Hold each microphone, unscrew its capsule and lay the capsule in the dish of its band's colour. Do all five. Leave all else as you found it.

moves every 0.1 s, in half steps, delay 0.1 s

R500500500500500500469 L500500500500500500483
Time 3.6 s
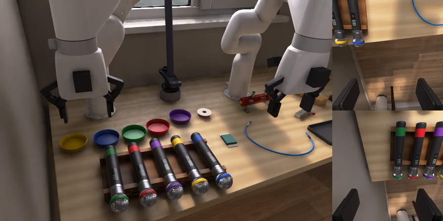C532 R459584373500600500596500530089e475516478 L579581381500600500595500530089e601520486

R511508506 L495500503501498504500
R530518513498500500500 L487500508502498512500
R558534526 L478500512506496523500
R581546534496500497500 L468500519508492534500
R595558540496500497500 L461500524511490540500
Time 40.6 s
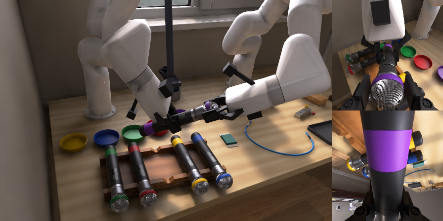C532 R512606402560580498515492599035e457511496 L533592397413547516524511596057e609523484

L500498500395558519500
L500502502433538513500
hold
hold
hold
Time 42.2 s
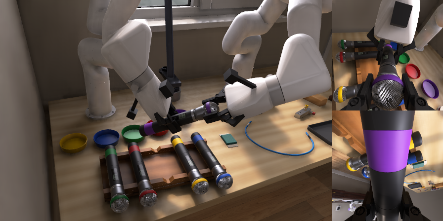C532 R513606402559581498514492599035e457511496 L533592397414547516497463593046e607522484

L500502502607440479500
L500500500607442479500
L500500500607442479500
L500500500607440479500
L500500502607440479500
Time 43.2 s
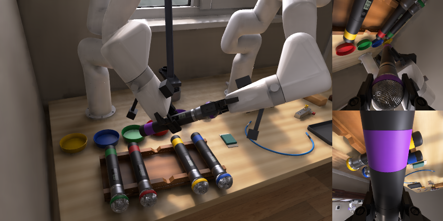C532 R512606402559580498514492599035e457511496 L534592397414548516461458418046e601521485

L502498500605442479500
L502498500609440480500
L504498499609440480500
L504498499609442480500
L506496499607442479500
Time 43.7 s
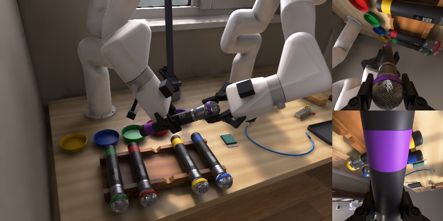C532 R513606401560580498514492599035e457511496 L534591397413547516511550414046e599520485

L506496499601444480500
L502496498565464487500
hold
hold
hold
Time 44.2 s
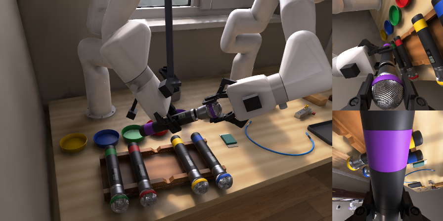C532 R512606401560580498515492599035e457511496 L535591397414548516543586472046e597520485

R486506502504504503500 L516494513496502497500
R473512502507512507500 L530492529491504492500
R468516497514526514500 L530498552477510480500
R477512492519538521500 L509516577467520468500
R482510489518542523500e530514515 L490528596464524463500
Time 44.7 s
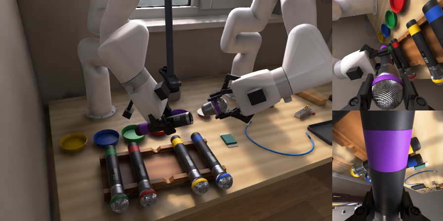C532 R508608402556583497524488596035e458511497 L540590402417554515547581465046e597516492

R486508489516540523500 L483536603464524461500
R488508488515540521500 L475542609468526464500
R490508486513540518500 L469544610471526465500
R494510487511538518500 L470548608475526465500
R494512487509536518500 L468548608475526465500
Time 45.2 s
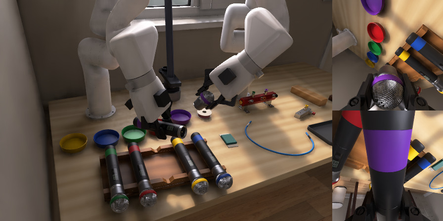C532 R505611398538592493559482579035e465514499 L535599428441580511556550434046e591507517

R496514487507538517500e538520502 L466550608477528466500
R496518485505540517500e544524503 L464550605479528466500
R500524488505540517500e546528502 L465552600482530464500
R500528488505542517500 L465552598482534462500
R500536490503542517500 L471552586482536461500
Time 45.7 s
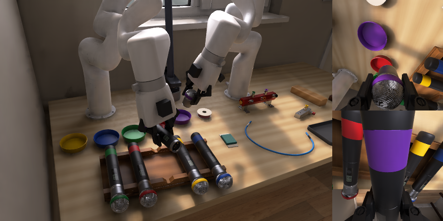C532 R504615395520597490584488553035e475519499 L527612455469595505547520414046e590506535

R500544490501538516500 L474548573484536461500
R501546494500524510500 L484538546491526470500
R500540498499510504500 L492526525497514483500
R498524500 L497512508499506494500
L497504504
